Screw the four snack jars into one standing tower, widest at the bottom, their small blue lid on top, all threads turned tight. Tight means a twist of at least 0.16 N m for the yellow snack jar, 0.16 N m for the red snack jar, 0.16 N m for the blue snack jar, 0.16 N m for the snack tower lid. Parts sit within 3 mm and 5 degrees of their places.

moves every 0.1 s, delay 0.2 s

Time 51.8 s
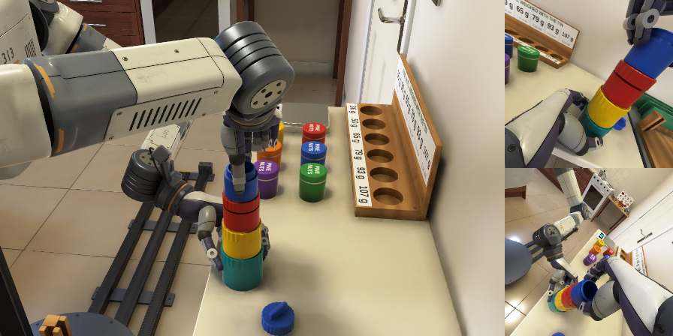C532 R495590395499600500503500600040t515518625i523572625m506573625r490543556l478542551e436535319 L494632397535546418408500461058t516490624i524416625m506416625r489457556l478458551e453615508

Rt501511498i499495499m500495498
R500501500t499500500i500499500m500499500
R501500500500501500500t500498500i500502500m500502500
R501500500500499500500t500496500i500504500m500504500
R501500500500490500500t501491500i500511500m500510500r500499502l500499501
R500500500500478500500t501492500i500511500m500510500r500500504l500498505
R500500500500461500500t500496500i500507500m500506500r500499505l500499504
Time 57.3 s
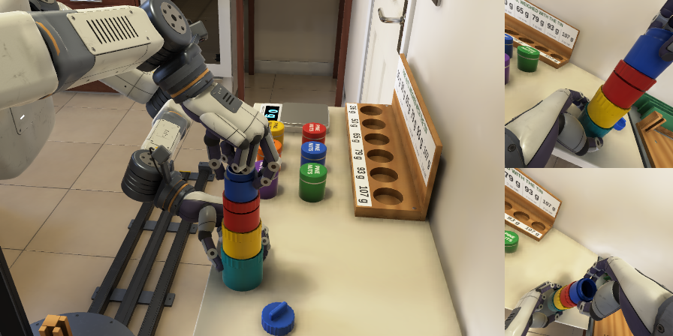C532 R495590394500600500596501473041t515519624i524574625m506574625r491540559l479539554e439528325 L494632397535546418408500461058t516490624i524417625m506416625r489457556l478458551e453615508

R500501500499559500500 Lt501467493i498517498
R500500500499559500500t503524495r500501499l500501499
R500500500500560500500e521498536
R500501500500560500500e513492534
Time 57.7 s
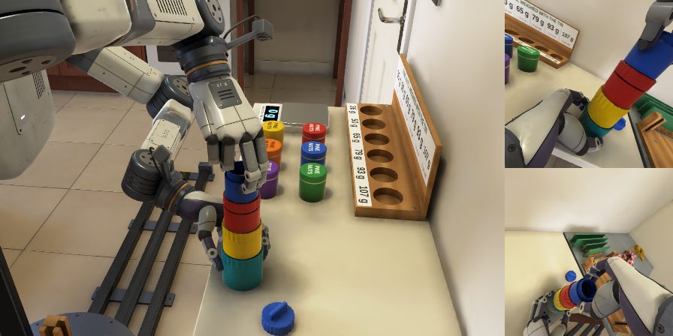C532 R495590394500600500549500413041t514518624i524574625m506574625r490540558l479540552e451520343 L494632397535546418408500461058t516490624i524417625m506416625r489457556l478458551e453615508

R500500500500559500500t504524495r500501499l500501499e510493529
R499500500499559500500
R500501500500559500500
R500501500500560500500t504525494r500502499
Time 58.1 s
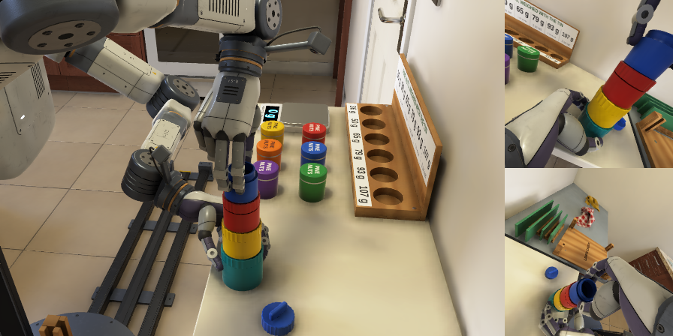C532 R495590395500600500471500404041t514518624i524574625m506573625r490541557l478541551e457518356 L494632397535546418408500461058t516490624i524416625m506416625r489457556l478458551e454615508

R501500499500560500500
R500500499500559500500
R501500499501559500500
R500500500501559500500e490512467
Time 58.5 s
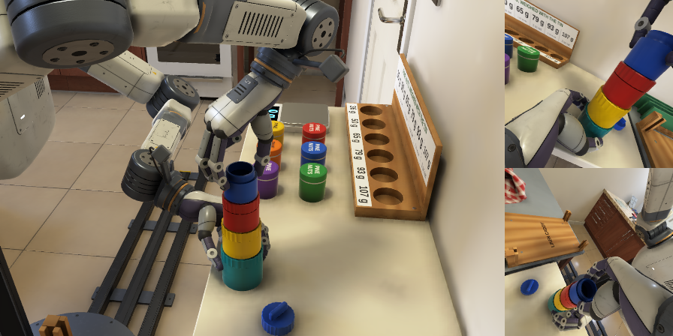C532 R495590395500600499407500463041t515518624i524574625m506573625r490543556l478542551e460522357 L494632397535546418408500461058t516490624i524417625m506416625r489457556l478458551e453615508

R501500499501559500500e485517458
R500501499501559500500e480521452
R500500499501559500500e474521450
R500500500500559500500
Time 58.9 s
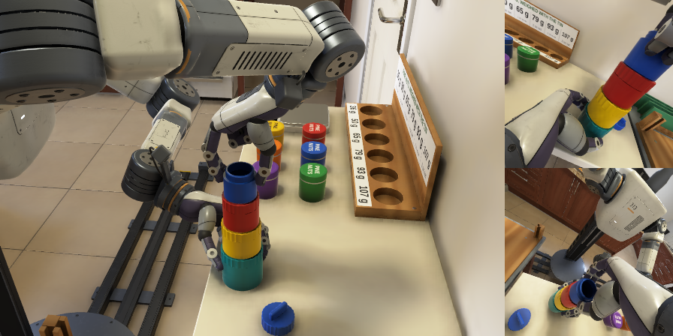C532 R495590395500600499405500531041t515518624i524574625m506573625r490543555l478542551e457526346 L494632397535546418408500461058t516490624i524417625m506416625r489457556l478458551e453615508

R501500500500558499500e464513456
R501500500501547499500t506524494
R501500499502535499500
R501500499501519499500t511524495m499488497
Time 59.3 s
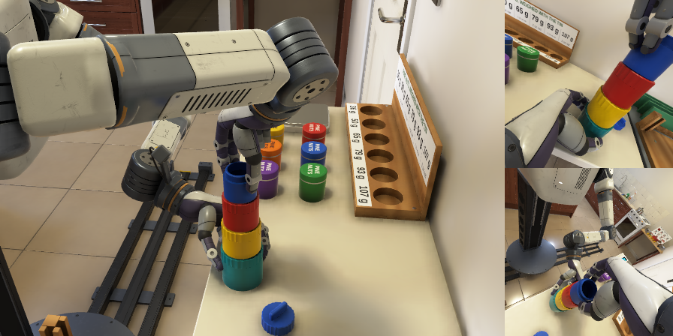C532 R495591395499600498462501593040t511519624i524573625m507574625r490543555l478542551e446532329 L494632397535546418408500461058t515489624i524416625m506416625r489457556l478458551e453615508

hold
Rt512524494
hold
Rt513525494
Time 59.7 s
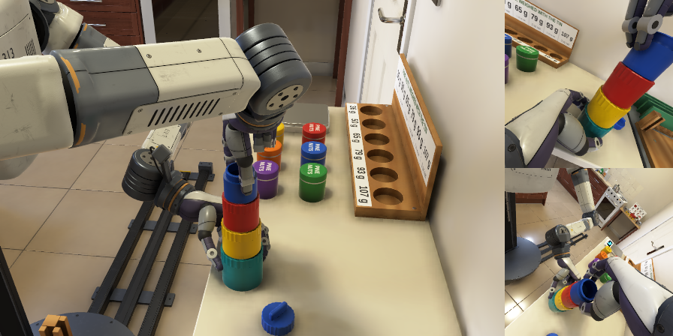C532 R495591395499600500484500599040t511519624i525573625m506574625r490543555l478542551e439533323 L494632397534545418408500462058t515489624i524416625m506416626r489457556l478458551e454615509

R500499500t507512498i498494499m500494498 Lt503467494i498518498
R500499500500502500500t499500500i500499500m500499500
R501498500t500498500i500502500m500502500
Rt500496500i500504500m500504500
R500495500500499499500t502491500i499511500m500510500r500499502l500499501
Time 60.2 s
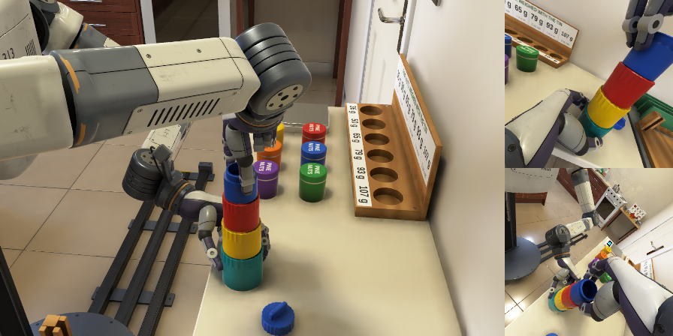C532 R495591395499600500484500599041t510518624i525574625m506574625r490543555l478542551e439533322 L494632397534546418408500462058t515489624i524416625m506416625r489457556l478458551e454615509

R500490500500496499500t503484500i499519500m500517500r500496503l501497503
R500479500500491500500t503488500i499513500m500513500r500499505l501498505
R501466500500485500500t503493500r500499504
R503463496500475500500t502499500m500501500r500500507
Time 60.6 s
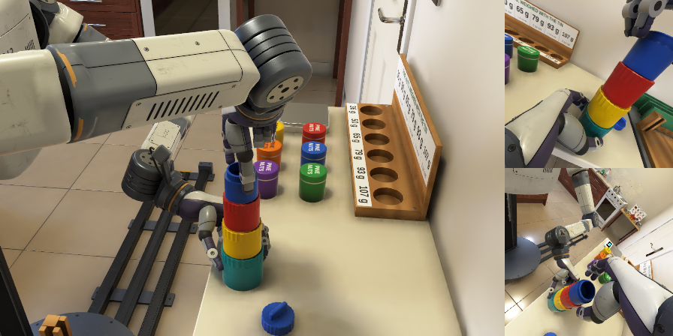C532 R495588395500600500481500598068t512506624i524589626m506588626r490541558l478539553e439533323 L494632397535546418408500461058t516489624i524416625m506416625r489457556l478458551e453615508

R507471488499463500500l500501503
R513491478499452501500e532500531
R518512470500445501500l500500502e536509533
R520526466500444501500l500500502e533514531
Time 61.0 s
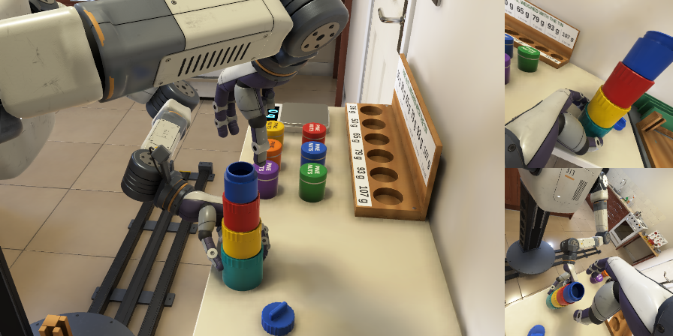C532 R497575392501600500446501584074t515502624i524591625m507591626r490540565l479540557e444530328 L494632397535546418408500461058t516489624i524416625m506416625r489457556l478458551e453615508

R519531465499445501500e527512529
R518533467499447500500l500500501e521500530
R516539471499450500500e516499525
R512545477499455500500e512506516
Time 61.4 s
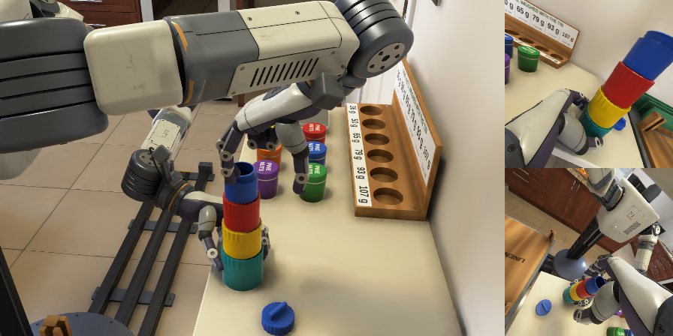C532 R503583381500600501406500533074t515503624i524591625m507591626r490540566l478540559e457534340 L494632397535546418408500461058t516490624i524416625m506416625r489457556l478458551e453615508

R507548486499466501500l501499500e510514508
R503548493499477500500
R501546498499483500500
R500545500499485499500
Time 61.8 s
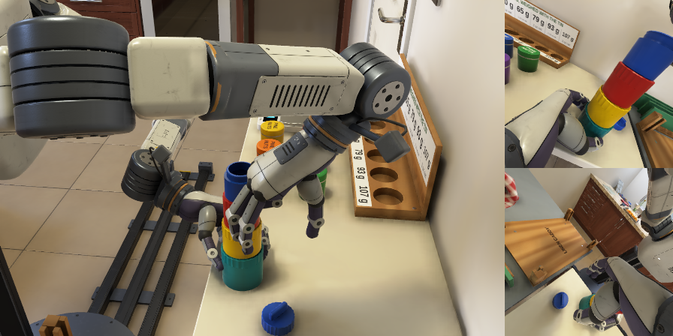C532 R508601371499600500404499471074t515503624i524591625m507591626r490540566l479539559e462536347 L494632397535546418408500461058t516490624i524416625m506416625r489457556l478458551e453616508

R500544500500485500500
R500540500500486500500
R499531500500489500500
R500519500500493499500
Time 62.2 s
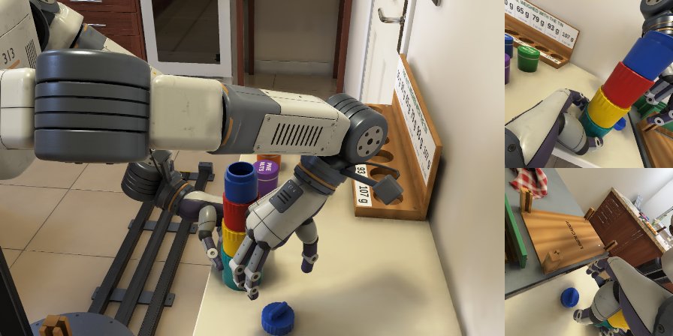C532 R508618371499600500412499452074t515503624i524591625m507591626r490540566l479539559e465543348 L494632397535546418408500461058t516490624i524416625m506416625r489457556l478458551e453615508

R500509500
hold
hold
hold
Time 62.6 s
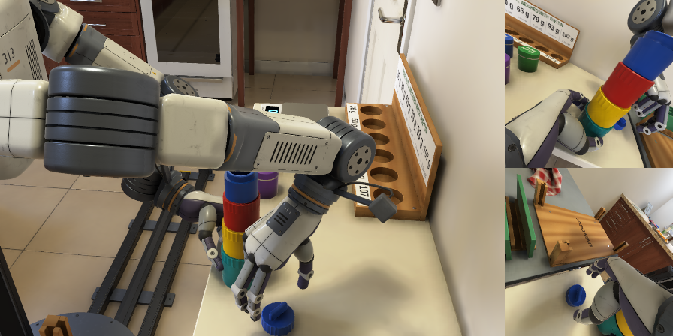C532 R508626371500600500417500444074t515503624i524591625m507591626r490540566l479539559e466546348 L494632397535546418408500461058t516489624i524416625m506416625r489457556l478458551e453615508

R500503500t500506500i500495500m500495500
R500507500
R500513500i500495500m500495500
R500518500t500505500i500495500m500495500
R500520500t500505500i500495500m500495500e503507504
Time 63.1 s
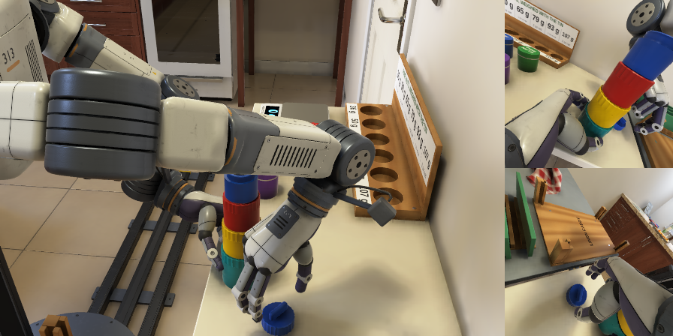C532 R508627371500600500417500445065t515507624i524587625m506587626r490540566l479539559e466547348 L494632397535546418408500461058t516489624i524416625m506416625r489457556l478458551e453615508

R500518500i500495500m500495500
R500514500t500504500i500495500m500495500
R500509500t500504500i500495500m500494500
R501504500t500504500i500495500m500494500
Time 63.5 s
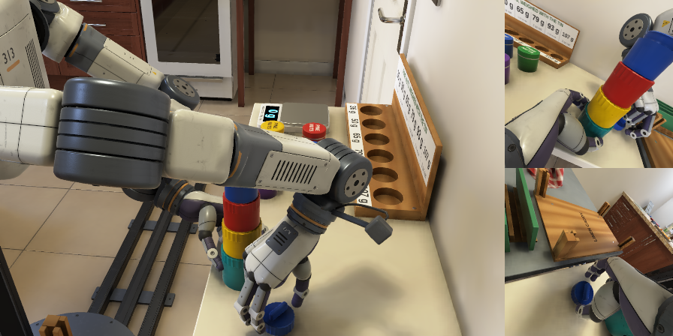C532 R508634371500600500417500445054t515512624i524581625m506581626r490540566l479539559e467550350 L494632397535546418408500461058t516490624i524416625m506416625r489457556l478458551e453615508

Rt500504500i500495500m500494500
Rt500504500i500495500m500494500
Rt500499500i500495500m500499499
Ri500494500
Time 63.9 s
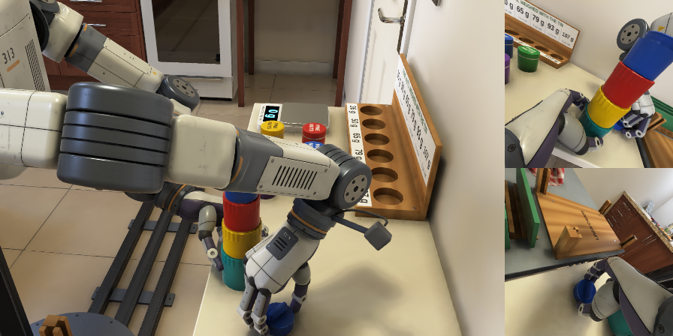C532 R508636371500600500417500445045t515516624i524575626m506575626r490540566l479539559e468551350 L494632397535546418408500461058t516489624i524416625m506416625r489457556l478458551e453615508

Rt500506500i500498500m500497499
Rt501515498i499496499m500493499r500500498l500501498
Rt502523496i499493498m500489498r500500497l500500497
Ri499491498
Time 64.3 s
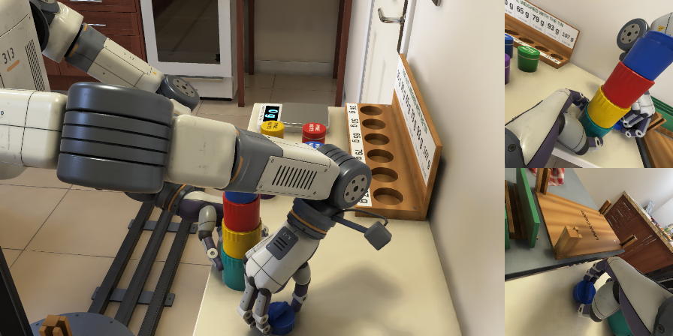C532 R508636371500600500417500445044t515514624i524572626m506574625r490540566l479539559e468551350 L494632397535546418408500461058t516489624i524416625m506416625r489457556l478458551e453615508

Rt502522496i499489498m499488497r500500497l501500497
Rr500500497
R500497500500498500500l501501498
R500492500500495500500r499500497l500500498
R500481500500488500500
